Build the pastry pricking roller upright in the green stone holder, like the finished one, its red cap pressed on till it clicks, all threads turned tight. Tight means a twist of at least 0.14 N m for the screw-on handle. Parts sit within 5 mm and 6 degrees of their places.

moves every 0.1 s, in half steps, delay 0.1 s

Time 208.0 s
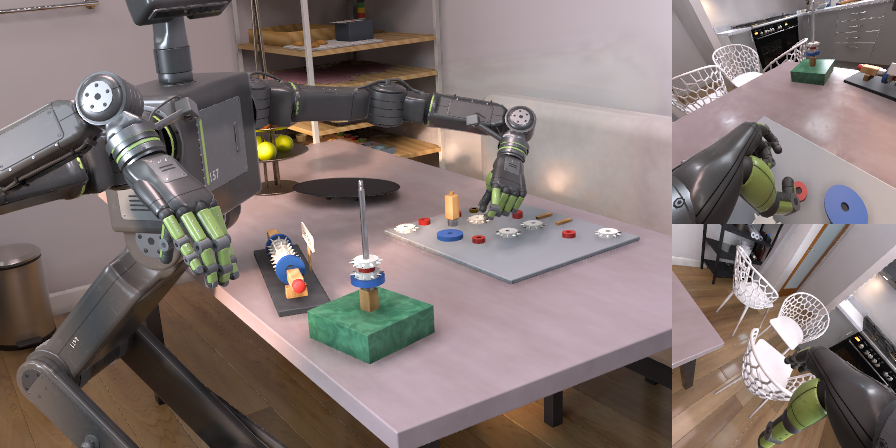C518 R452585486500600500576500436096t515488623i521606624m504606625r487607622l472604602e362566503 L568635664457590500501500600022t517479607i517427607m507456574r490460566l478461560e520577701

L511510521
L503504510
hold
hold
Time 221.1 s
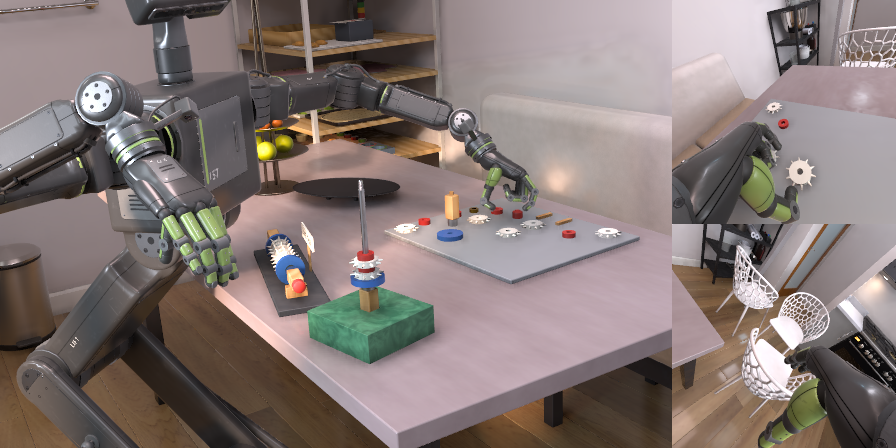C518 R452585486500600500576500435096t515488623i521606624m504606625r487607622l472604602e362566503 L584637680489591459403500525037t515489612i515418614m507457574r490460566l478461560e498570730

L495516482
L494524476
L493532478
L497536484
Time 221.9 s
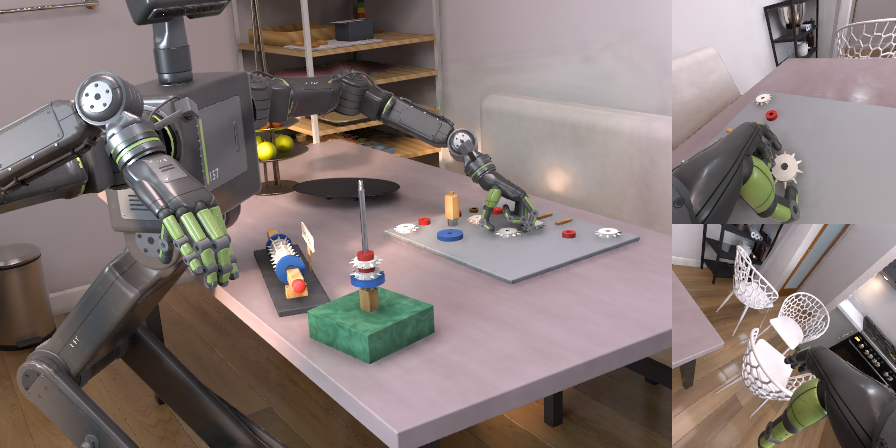C518 R452585486500600500576500435096t515488623i521606624m504606625r487607622l472604602e362566503 L582647675489591459403500526037t515489612i515418614m507457574r490460566l478461560e501574728

L500506498t501494495
L498508496i501504495
Lt501496498i501504499
Lt501495499i501505500
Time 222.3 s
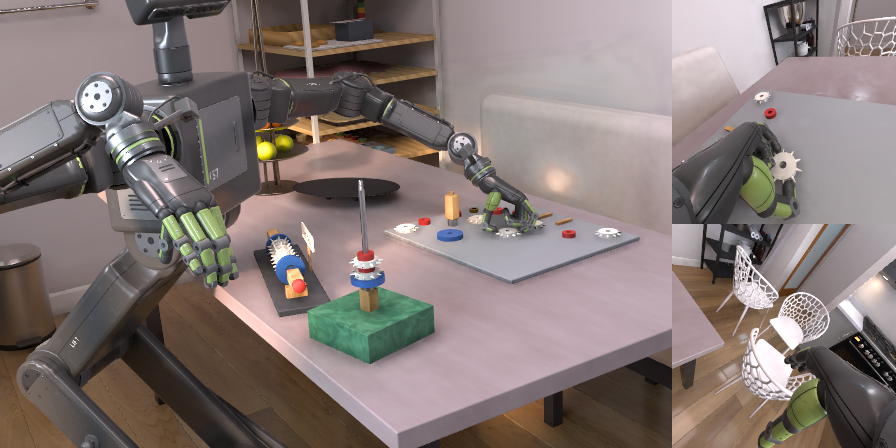C518 R452585486500600500576500435096t515488623i521606624m504606625r487607622l472604602e362566503 L582649675489591459403500525028t516483607i516423607m507457574r490460566l478461560e501575728

Li500505500
Lt500497500i500505500
Lt500498500i500505500
L500500500t500501500i500501500
Lt500498499i501503498m500500498r500500498l501499498
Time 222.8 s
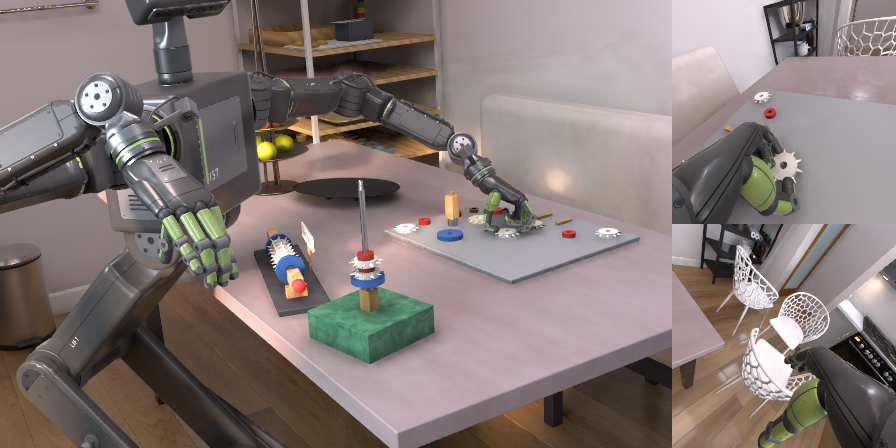C518 R452585486500600500576500435096t515488623i521606624m504606625r487607622l472604602e362566503 L582649675489591459403500525021t516479607i517429608m507457574r490460566l478461560e501575728

Lm500500497r500500497
Lt500495499i501504499m500500497l501500497
Lm500500497r500500497l500500498
L500498500m500500497r500500497l500500498
L500494500m500500497r500500497l500500498
L500484498
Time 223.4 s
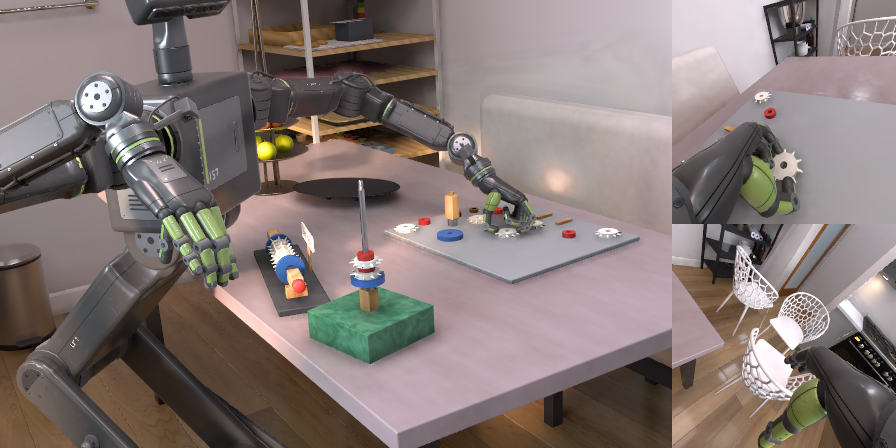C518 R452585486500600500576500435096t515488623i521606624m504606625r487607622l472604602e362566503 L582649675489591459403500525021t517479607i517429608m507457569r490460562l479460556e501575728

L497458492i500505499m500500497r500499498l500499498e495476508
L487434479500504500500
L471424452498516500500
L454428429500526500500m500499499r499499498l500499498
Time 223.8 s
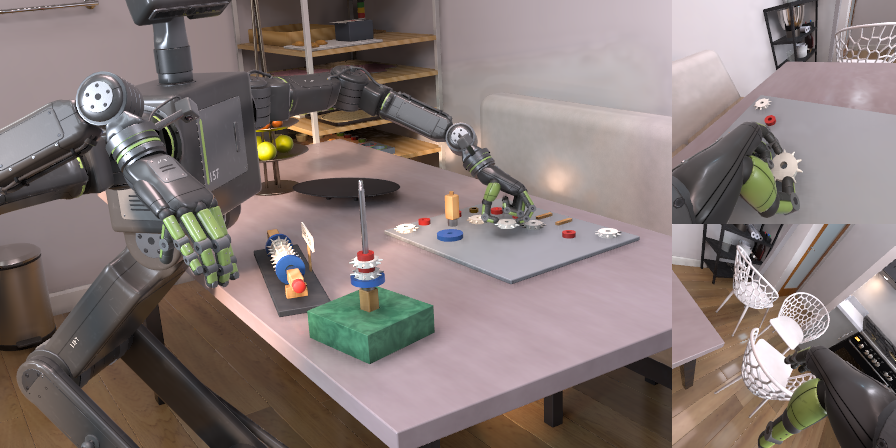C518 R452585487500600500576500435096t515488623i521606624m504606625r487607622l472604602e362566503 L581641673489591459404500527021t517479607i517429608m507457566r491459559l479460554e500570729

L447432412500532500500
L446436408500532500500
L444438406498534500500e515482491
L442438406498534502500e517480481
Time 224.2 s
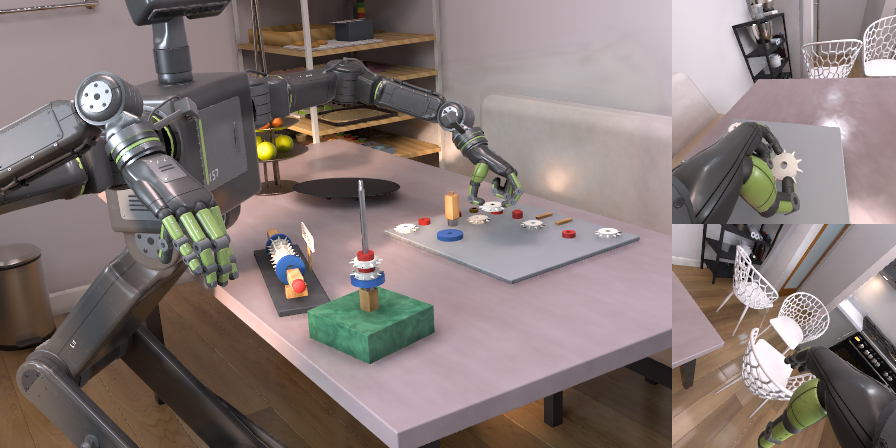C518 R452585486500600500576500435096t515488623i521606624m504606625r487607622l472604602e362566503 L568625654480591464413500549021t517479607i517429608m507456565r490458557l478459552e500566729

L442438406500534502500e525480478
L442440408500532502500e530484472
L442438408498532500500e532482468
L442440408498532500500e537478460
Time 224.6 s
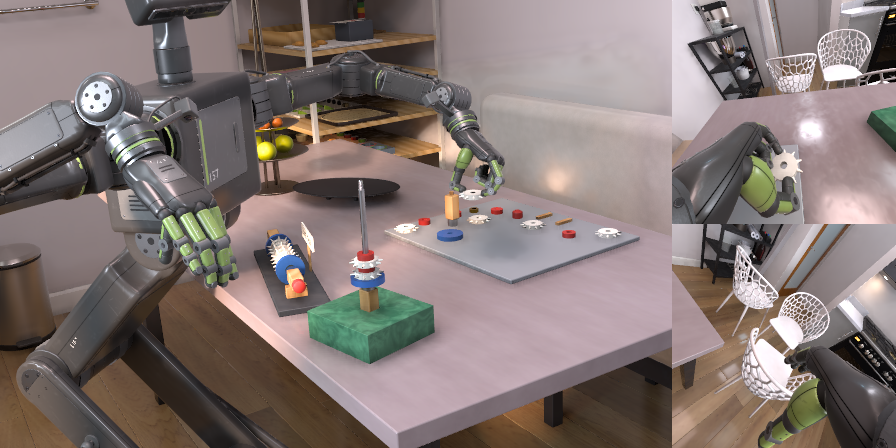C518 R452585486500600500576500435096t515488623i521606624m504606625r487607622l472604602e362566503 L557614636472591469425500566021t517479607i517429608m507456565r490458557l478459552e504563725

L444438406500534500500
L444438406500534502500
L442440408500532502500
L442438408498532500500e541468430
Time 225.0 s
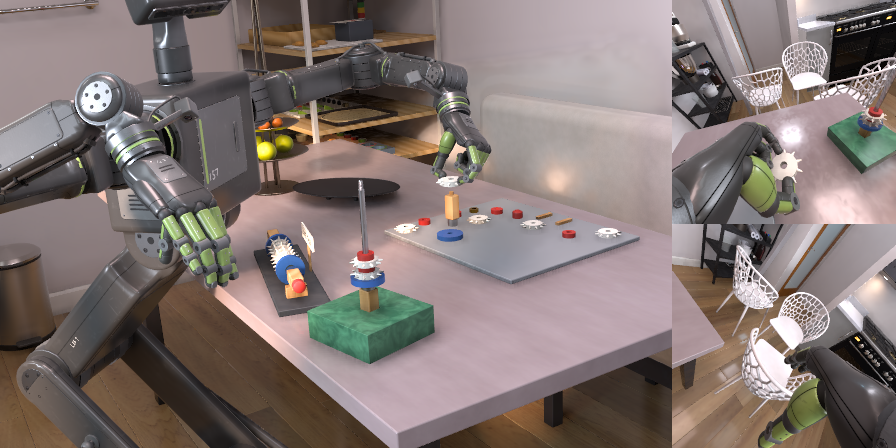C518 R452585486500600500576500435096t515488623i521606624m504606625r487607622l472604602e362566503 L542599614464591478446500584021t517479607i517429608m507456565r490458557l478459552e515557712

L442438408498532500500
L442440408500532500500
L440444406500532500500
L440452404498532502500e528476404
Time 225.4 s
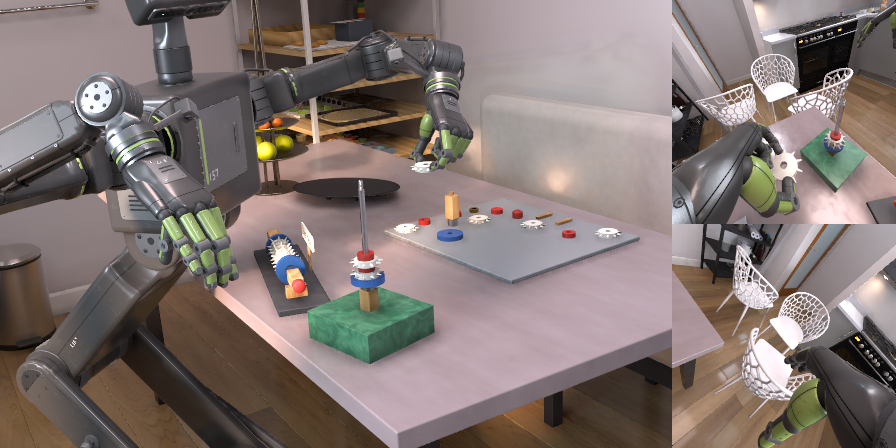C518 R452585486500600500576500435096t515488623i521606624m504606625r487607622l472604602e362566503 L531588597461591486465499594021t517479607i517429608m507456565r490458557l478459552e521552699

L440466404498532502500e522480399
L442482410498528500500e516486401
L449496427498518500500
L461502445498508500500
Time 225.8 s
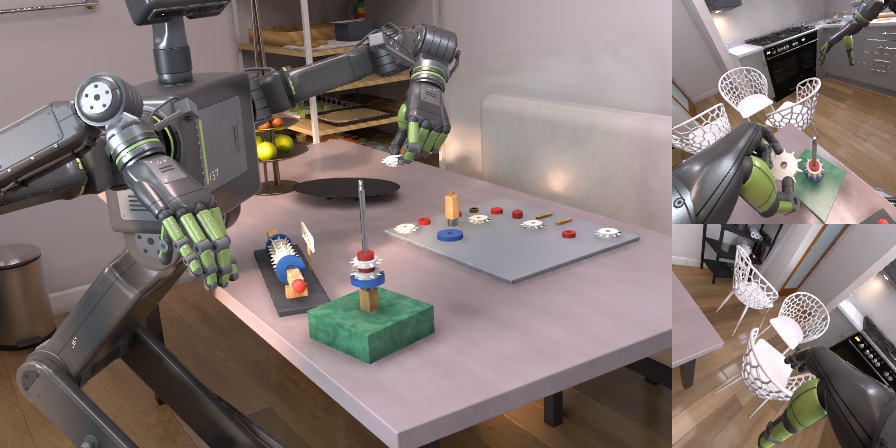C518 R452585486500600500576500435096t515488623i521606624m504606625r487607622l472604602e362566503 L516581575458591496490500599021t517479607i517429608m507456565r490458557l478459552e526547674

L478502469
L491502487500500500500
L498500498
hold
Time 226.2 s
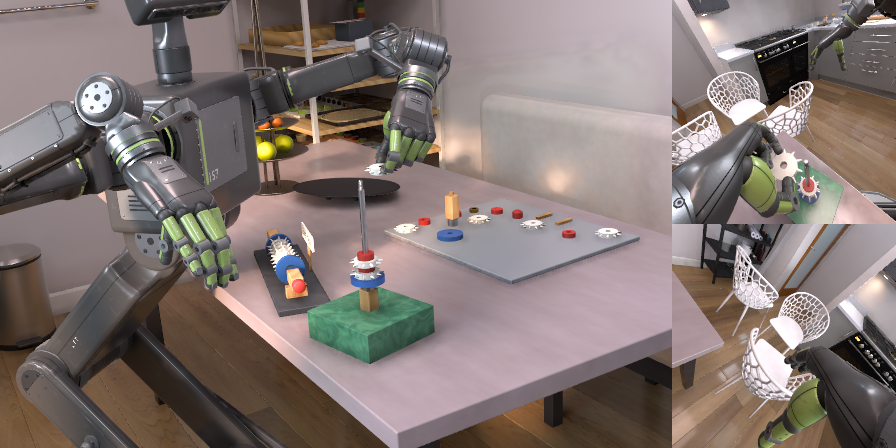C518 R452585486500600500576500436096t515488623i521606624m504606625r487607622l472604602e362566503 L512582568458591497492500600021t517479607i517429608m507456565r490458557l478459552e526547670

hold
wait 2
L498498506
hold
hold
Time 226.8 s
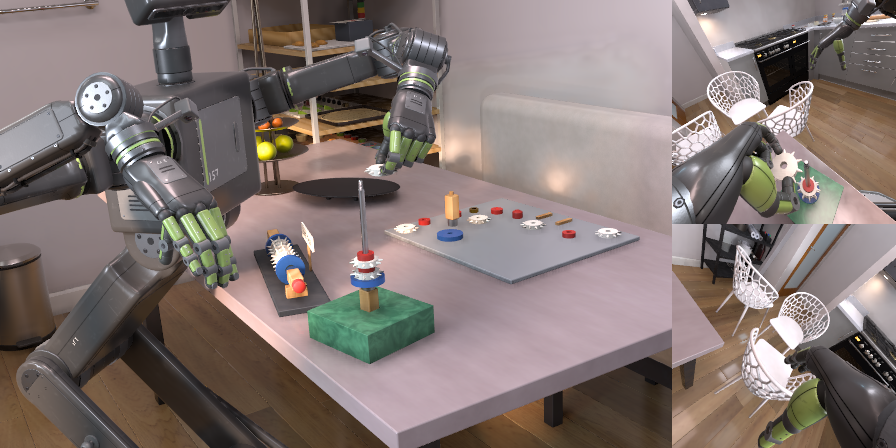C518 R452585486500600500576500435096t515488623i521606624m504606625r487607622l472604602e362566503 L512582568458591497492500600021t517479607i517429608m507456565r490458557l478459552e526547669

hold
L496498502
L490498503
L480500503
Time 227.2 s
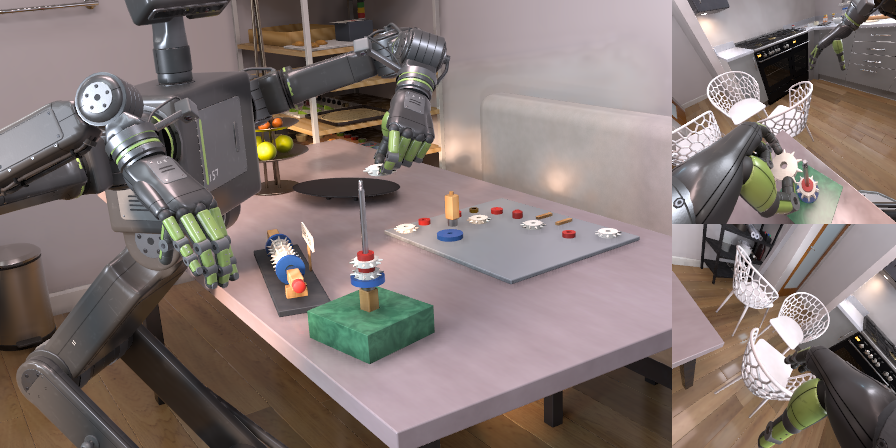C518 R452585486500600500576500435096t515488623i521606624m504606625r487607622l472604602e362566503 L511582569458591497492500600021t517479607i517429608m507456565r490458557l478459552e526547670

L470502500
L466502500
L468502500
L478504501e498492500
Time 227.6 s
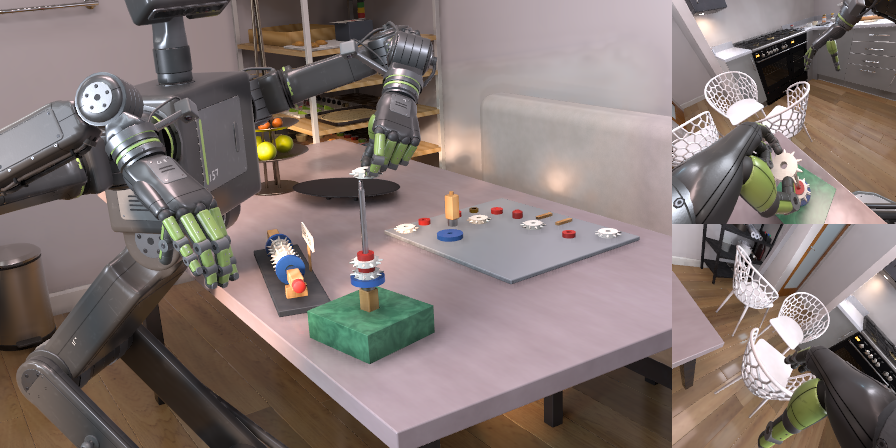C518 R452585486500600500576500435096t515488623i521606624m504606625r487607622l472604602e362566503 L505582568458591497491500600021t517479607i517429608m507456565r490458557l478459552e526546670

L488506501e498494500
L496512502e500502500
L500518504e502508500
L500524504e504514502
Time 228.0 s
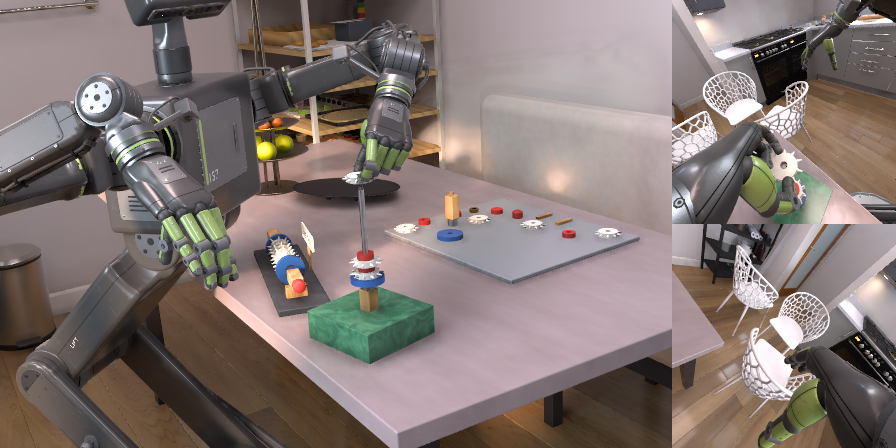C518 R452585486500600500576500435096t515488623i521606624m504606625r487607622l472604602e362566503 L503585568458591497491500600021t517479607i517429608m507456565r490458557l478459552e526545670

L500528502e504514500
L500538502e504516498
L500552504e504520498
L500564502e506532498
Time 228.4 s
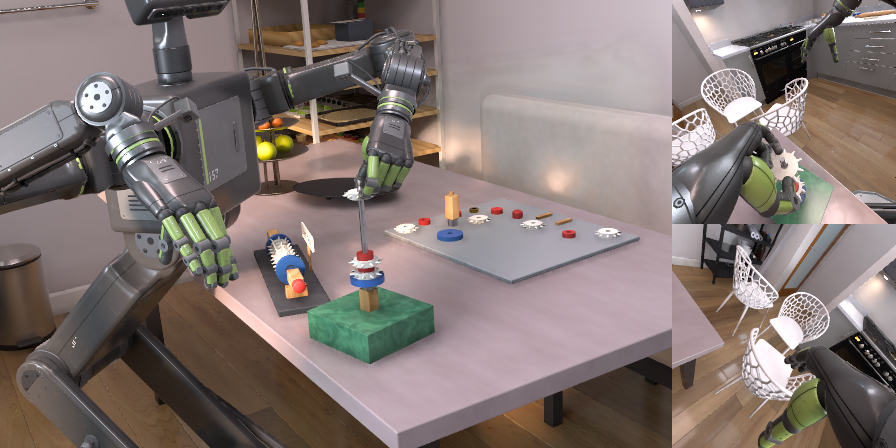C518 R452585486500600500576500435096t515488623i521606624m504606625r487607622l472604602e362566503 L503592568458591497492500600021t517478607i517429608m507456565r490458557l478459552e526548670

L500578502e506536494
L498574502
L498562504
L498546504
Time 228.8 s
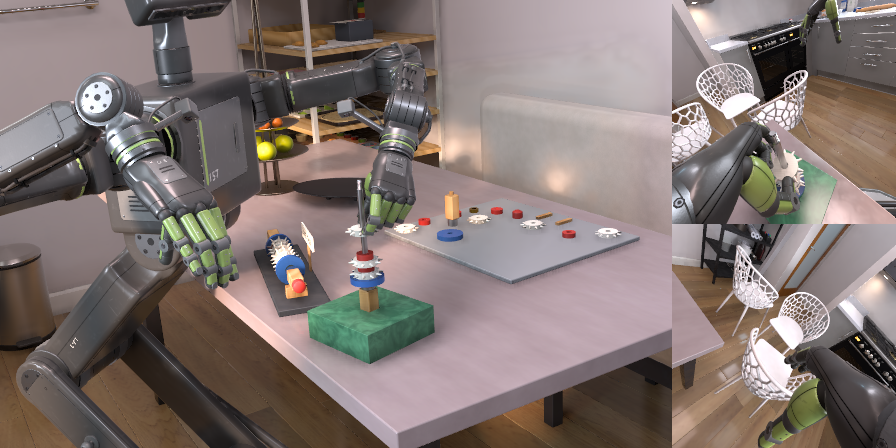C518 R452585486500600500576500435096t515488623i521606624m504606625r487607622l472604602e362566503 L503608568458591497492500600021t517478607i517429608m507456565r490458557l478459552e528555669

L498532504
L498518504
L498508504t500498499i501504498r500499500
L500504504t500499500i500501500r500499500
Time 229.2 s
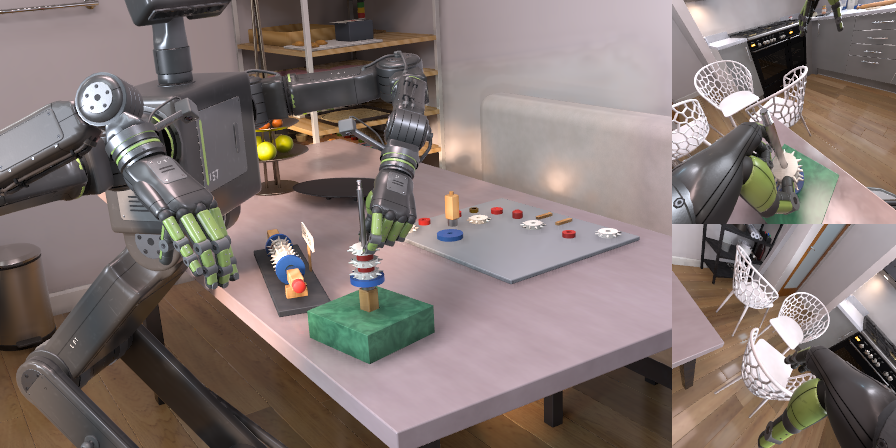C518 R452585486500600500576500435096t515488623i521606624m504606625r487607622l472604602e362566503 L503614568458591497491500600021t516478606i517429608m507456565r490458557l478459552e528560669

Lt500501500i500499500r500501500
Lt500504500i500497500r500501500
L498500502t499506501i499495500
Lt499505501i499493500m500501504r500500502l500500502
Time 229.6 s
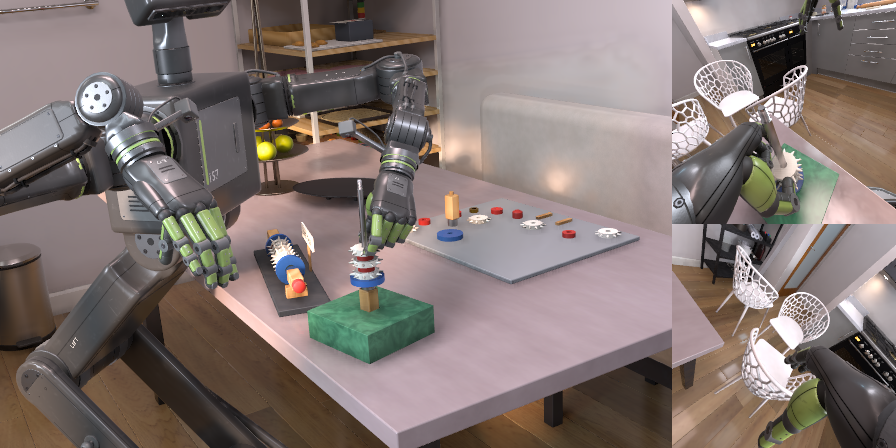C518 R452585486500600500576500436096t515488623i521606624m504606625r487607622l472604602e362566503 L503615568458591497491500600024t517480606i517426608m507456565r490459557l478459552e528560669

Lm500500506r500501506l500500503
Li500498500m500501507l500501504
Lm500500505l501502505
Lr500500502l501502503
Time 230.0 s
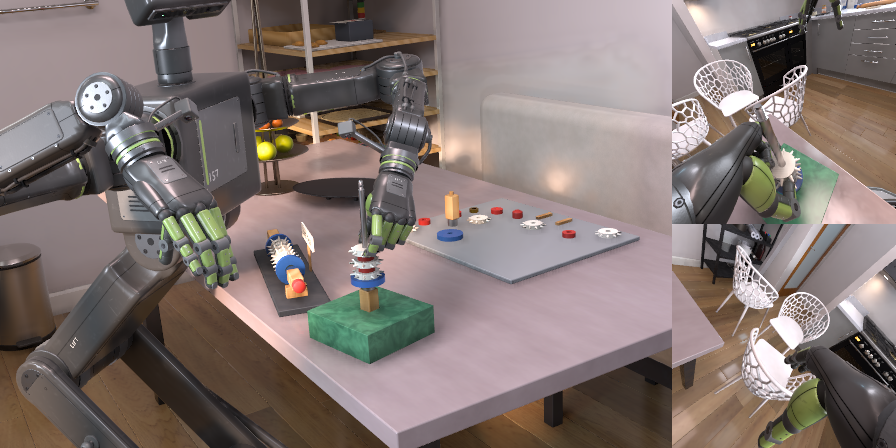C518 R452585486500600500576500436096t515488623i521606624m504606625r487607622l472604602e362566503 L503615568458591497491500600030t516484607i516421608m507457572r490460563l478459556e528560669

Lm500500502r500500502l501501503
Lr500500502
Lr500500502
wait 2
L502494502
L504488502
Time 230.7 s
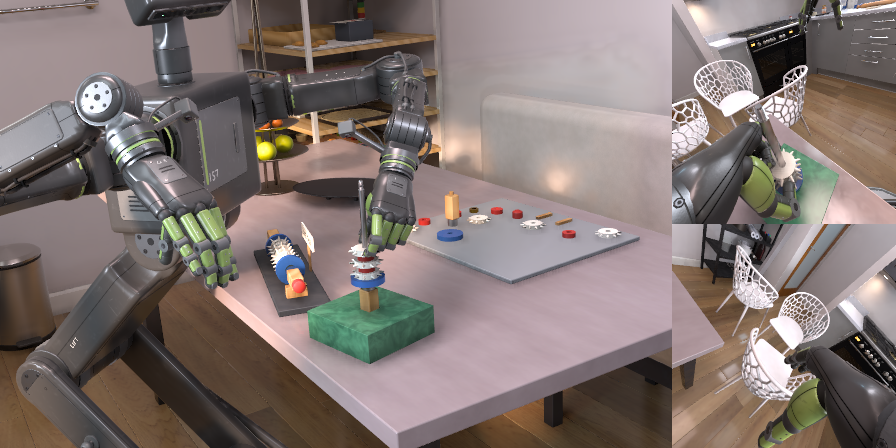C518 R452585486500600500576500435096t515488623i521606624m504606625r487607622l472604602e362566503 L503614568458591497491500600030t516484607i516421608m507457574r490460566l479461559e528560669

L516478503
L534470506
L565470516e499500514
Re498498500 L592480532e501512520
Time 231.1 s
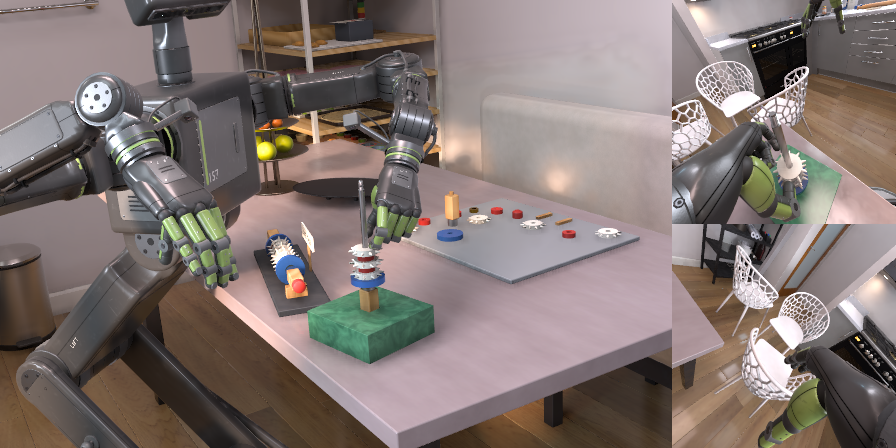C518 R452585486500600500576500435096t515488623i521606624m504606625r487607622l472604602e362566503 L507610568458591497491500600030t516484607i516421608m507457574r490460566l479461559e528560670

L602496559e500524538
L603510585500498500500t501497499i501505500e494522560
Re498500500 L598520600500484500500t501496499e489520575
L593520606500468500500t501496499e482512587
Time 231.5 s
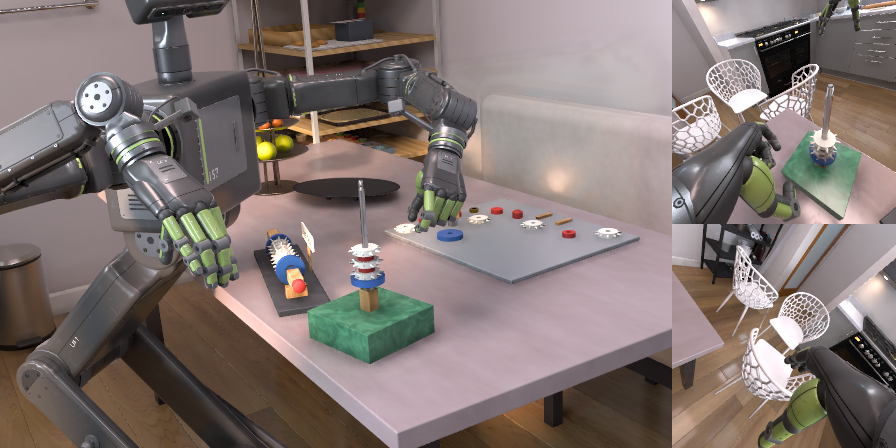C518 R452585486500600500576500435096t515488623i521606624m504606625r487607622l472604602e362566503 L527609580458591496491500600029t516484607i516422608m507457574r490460566l479461559e528563678

L591520608500454500500i500501499e474504595
L589522610500444500500t500496499i500503498m500500497r500500497l500500498e466498596
L589520608500440498500t500501500i500502500m499500500r500499500l500501500
L591520608502438498500t500499500i500503500m500500499r500500499l500500499
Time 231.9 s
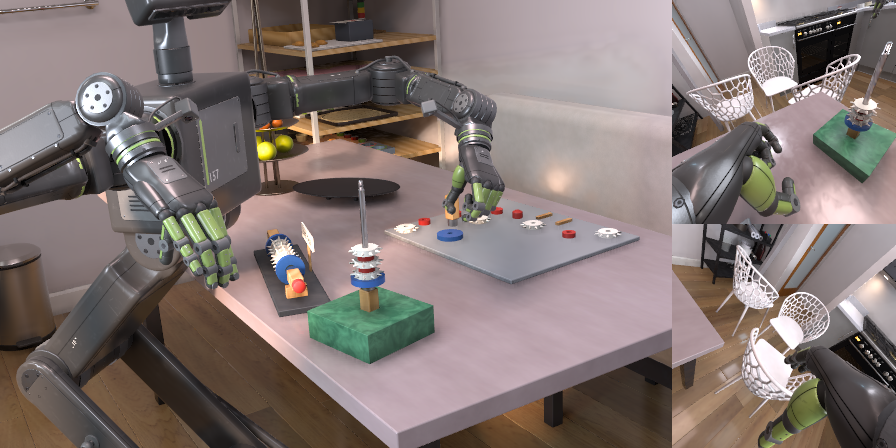C518 R452585486500600500576500435096t515488623i521606624m504606625r487607622l472604602e362566503 L550615604462590481455500589021t516478606i517427607m507457573r490460565l479461558e520565703

L589522608502438500500t500501501i500499501m500500502r500500502l500500501
L589522608500440500500e467494552
L589522606500440500500r500500501
L591520606500438498500
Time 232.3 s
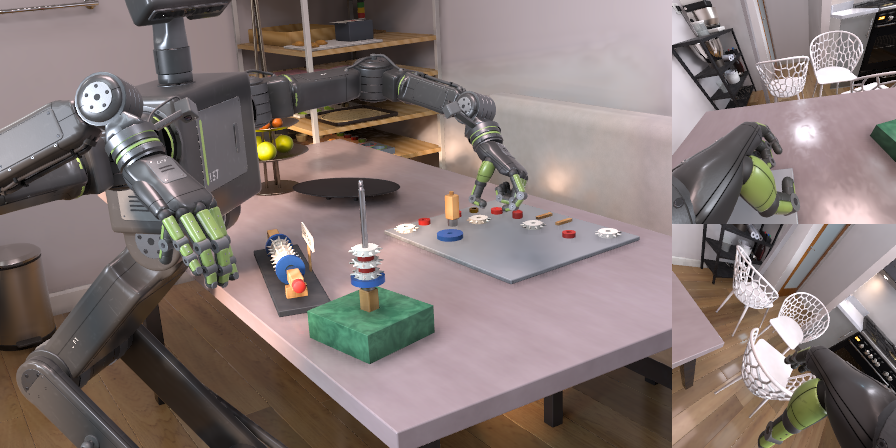C518 R452585486500600500576500435096t515488623i521606624m504606625r487607622l472604602e362566503 L568619624472590468424500565022t516479607i517428608m506457574r490460566l479461559e515565713

L590524604502438498500
L588526604502440500500e491494509
L586534602500440500500
L586538598500440498500
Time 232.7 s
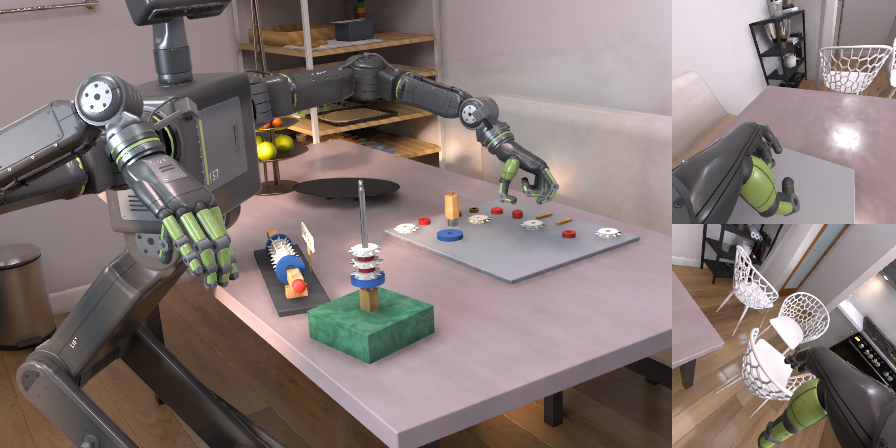C518 R452585486500600500576500435096t515488623i521606624m504606625r487607622l472604602e362566503 L588624646489591459403499525023t516479607i517427608m506457575r490460566l479461559e511564718

L578542589502444500500
L569542577502450500500
L552536559502466498500
L537526540502482498500
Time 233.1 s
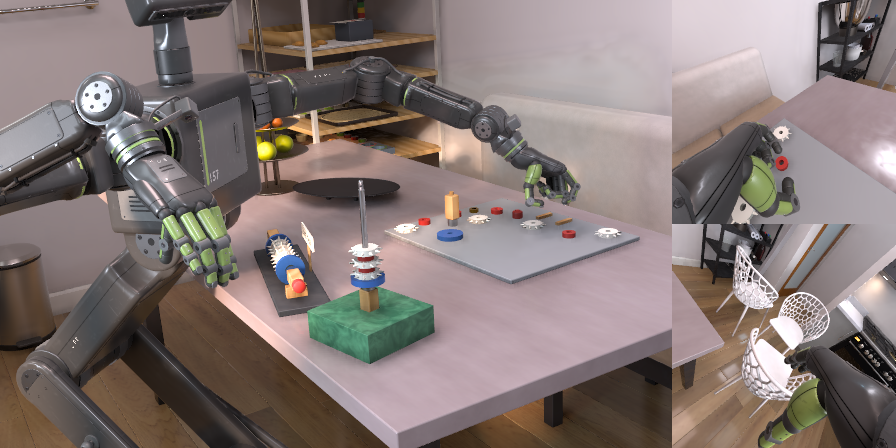C518 R452585486500600500576500435096t515488623i521606624m504606625r487607622l472604602e362566503 L605633665506590458401499484023t516479607i517427608m506457575r490460566l479461559e513566715

L523514523e513508483
L511506511e509502489
hold
hold
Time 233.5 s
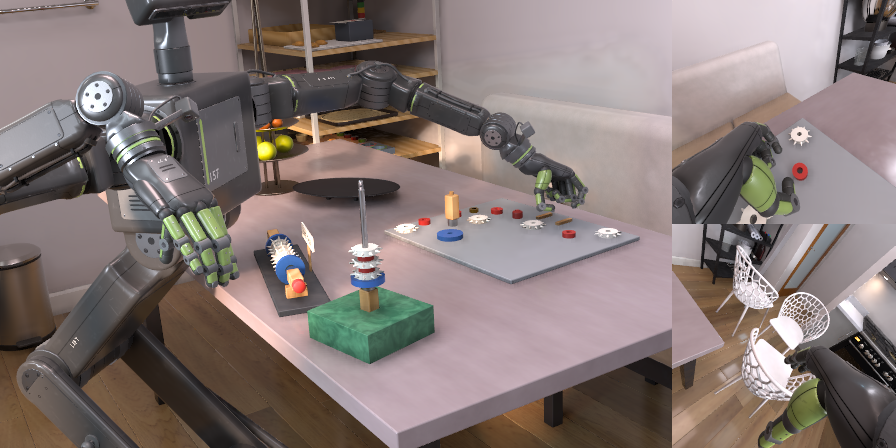C518 R452585486500600500576500436096t515488623i521606624m504606625r487607622l472604602e362566503 L611637671510591459403500476023t516479607i517427608m506457575r490460566l479461559e516568712

L500498500
hold
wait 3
L498498498
L498500498
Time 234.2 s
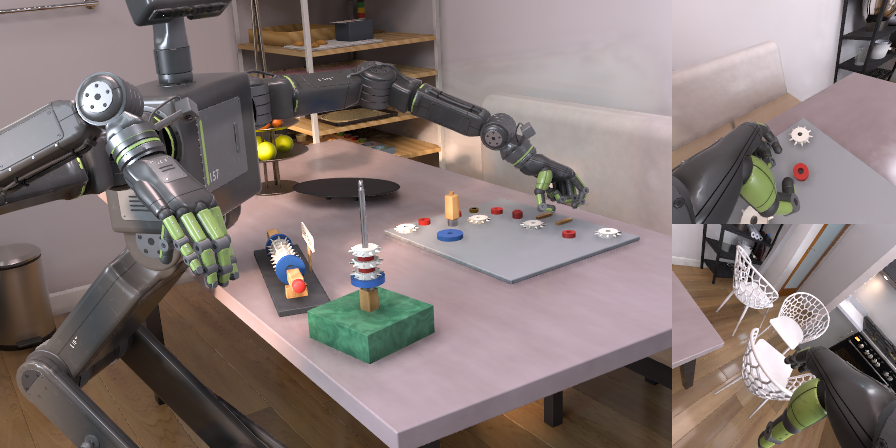C518 R452585486500600500576500435096t515488623i521606624m504606625r487607622l472604602e362566503 L612637671510591459403500476023t516479607i517427608m506457575r490460566l479461559e516568711

hold
hold
hold
L500502498
L500508494
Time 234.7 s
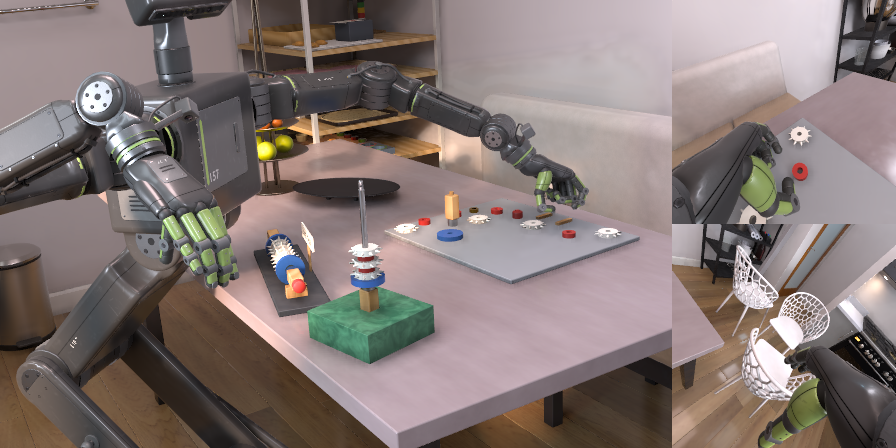C518 R452585486500600500576500435096t515488623i521606624m504606625r487607622l472604602e362566503 L611637671510591459403500476023t516479607i517427608m506457575r490460566l479461559e516568711

L503518484
L506530476
L506538476
L503540482
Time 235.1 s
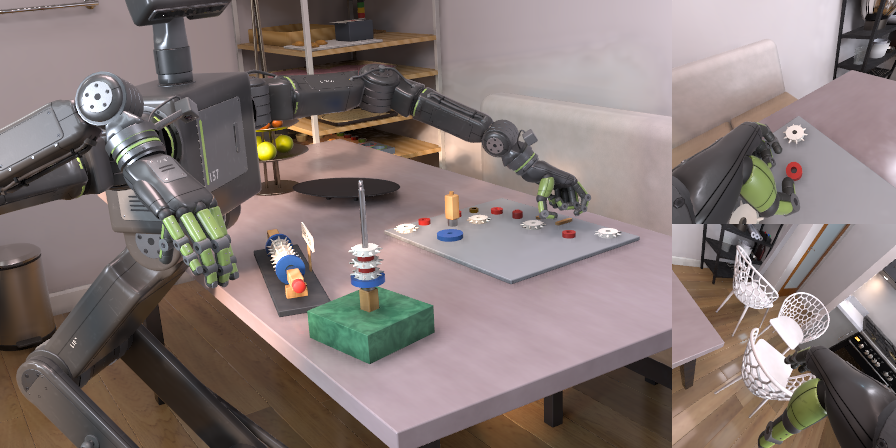C518 R452585486500600500576500435096t515488623i521606624m504606625r487607622l472604602e362566503 L612641668510591459403500476023t516479607i517427608m506457575r490460566l479461559e517570708

L501534492
L500526498t501495500i501505500
L500514500
L500506500i500505500
